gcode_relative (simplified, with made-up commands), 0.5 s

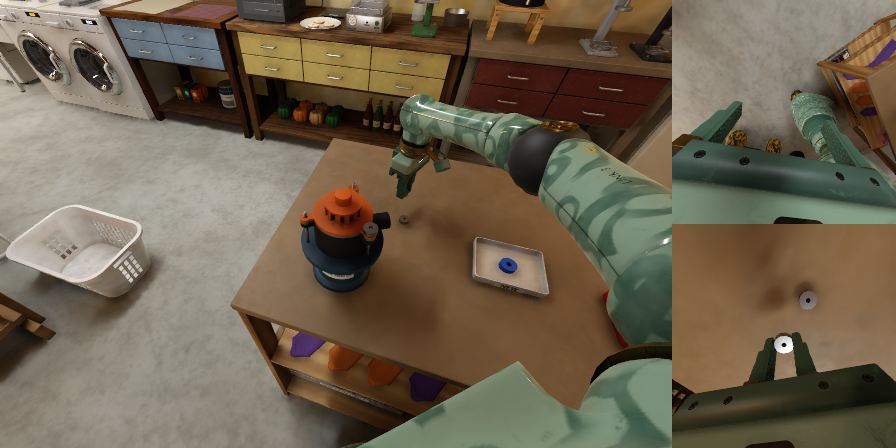R 585 -422 60, 0 0 -100, -43 90 0, 23. L 404 401 358, 0 0 -100, 0 -100 0, 110. Base. Head -23 48. Camera 122 -31 573, 61 -26 -74, -39 -92 0

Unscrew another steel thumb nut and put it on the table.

T1 G91 G1 X2.2 Y-4.6 Z-37.9 A0.0 B-0.1 C-11.2 S12.0
